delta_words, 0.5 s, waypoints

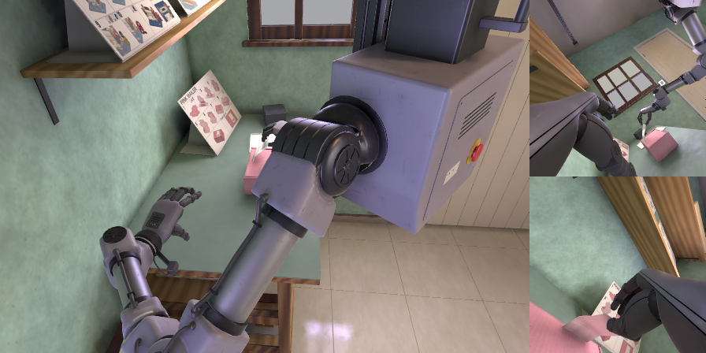R -14 677 1185, -61 65 45, -65 -74 18, 13, tips 15 33 125, 22 60 125, 5 61 125, -12 61 122, -31 62 109. L -216 596 673, 28 61 74, -22 79 -57, 96, tips 15 12 123, 26 -105 124, 5 -106 126, -16 -107 122, -40 -102 103. Base. Camera 1653, -2 58 81, 100 4 0

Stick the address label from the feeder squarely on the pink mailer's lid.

R right 26 down 44 near 3 tipnear 1 ccw 1 tipright 13 close 1t500500500i500500500m500499500r500500500l500500500 L right 0t500500500i500500500m500500500r500500500l500500500 B500500500
